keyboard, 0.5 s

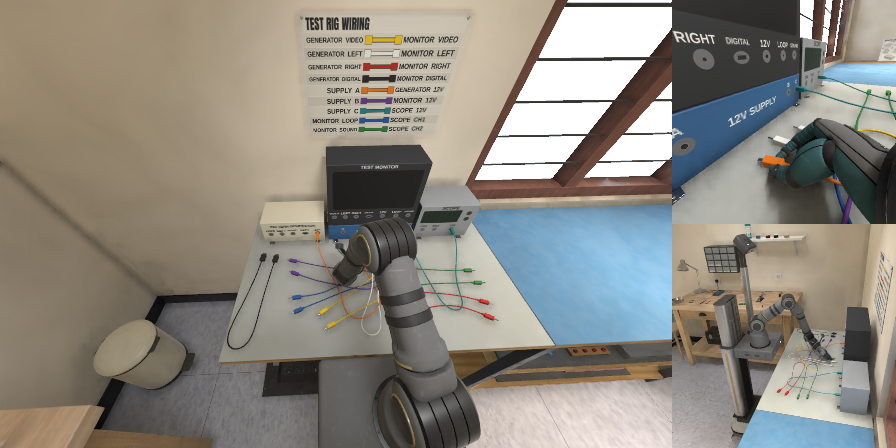R 92 707 546, -19 68 70, 96 0 27, 0, tips 13 31 104, 14 51 105, 5 36 59. Base. Head -3 45. Camera 718, 0 71 71, 100 0 0

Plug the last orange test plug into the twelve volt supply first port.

> a13 r48 e3 middle 0 0 -3
